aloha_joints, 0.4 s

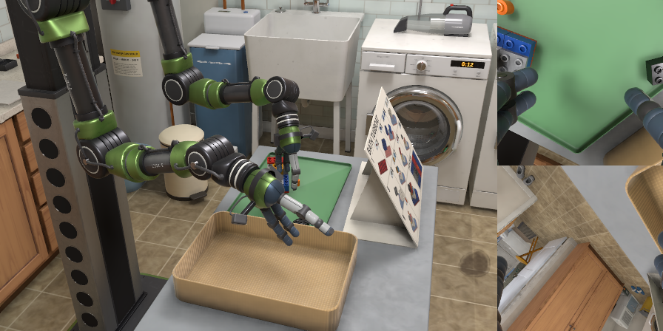R joints 18 6 105 -4 -29 -153, 676 -381 1058, 72 1 -69, -59 53 -60, 126, tips 0 -75 146, 12 74 147, -12 74 147. L joints -13 4 99 27 -75 137, 516 68 902, -1 0 -100, 56 -83 -1, 77, tips 0 48 146, 12 -44 146, -12 -47 147. Torso joints 712. Base. Camera 871 -1201 1676, -30 82 -49, 94 33 -3
[-0.231, 0.077, 1.732, 0.478, -1.301, 2.387, 0.61, 0.000, 0.048, 0.146, 0.012, -0.044, 0.146, -0.012, -0.047, 0.147, 0.310, 0.107, 1.828, -0.067, -0.507, -2.670, 1.00, 0.000, -0.075, 0.146, 0.012, 0.074, 0.147, -0.012, 0.074, 0.147, 0.712, 0.000, 0.000, 0.000]

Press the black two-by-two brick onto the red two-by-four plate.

[-0.431, 0.259, 1.400, 0.160, -0.972, 2.890, 0.36, 0.000, 0.031, 0.146, 0.012, -0.032, 0.147, -0.012, -0.029, 0.147, 0.311, 0.106, 1.830, -0.064, -0.507, -2.672, 1.00, 0.000, -0.075, 0.146, 0.012, 0.074, 0.147, -0.012, 0.074, 0.147, 0.712, 0.000, 0.000, 0.000]
